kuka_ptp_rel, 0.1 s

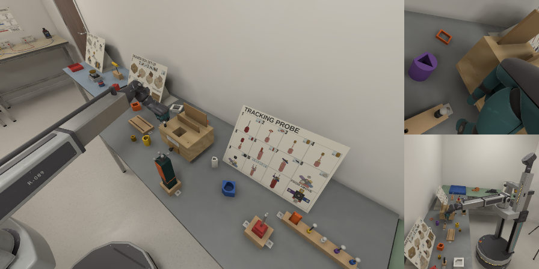R joints -5 87 261 -37 -83 85, 826 -40 101, 0 1 -100, 22 -97 -1, 9, tips 15 28 122, 15 67 123, 6 36 87, -8 32 79, -18 33 70. Torso joints 664. Base. Camera 202 -598 756, 63 33 -70, 41 -91 -6

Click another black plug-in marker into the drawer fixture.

PTP_REL {A1 -0.03, A2 -0.16, A3 1.5, A4 -0.16, A5 -0.26, A6 0.35}
GRIP(8.7)
